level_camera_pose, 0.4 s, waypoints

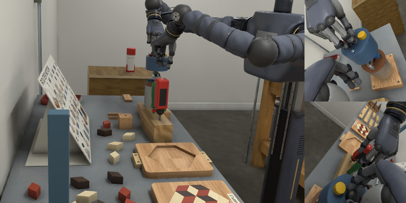R 40 227 1511, 0 100 0, 17 0 -99, 16, tips 15 30 124, 24 60 125, 6 62 125, -10 43 56, -22 42 51. L 67 251 1380, 1 100 0, 53 0 -85, 29, tips 15 -25 125, 24 -69 126, 6 -69 126, -10 -40 66, -21 -39 60. Base. Camera 509, 2 28 96, 100 -7 0
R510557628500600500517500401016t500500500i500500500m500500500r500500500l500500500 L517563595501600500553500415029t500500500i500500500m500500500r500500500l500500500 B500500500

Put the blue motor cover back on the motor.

R510559628500600500519500402001t501513496i499493498m500493497 L517563595500600500553500415030r500500499
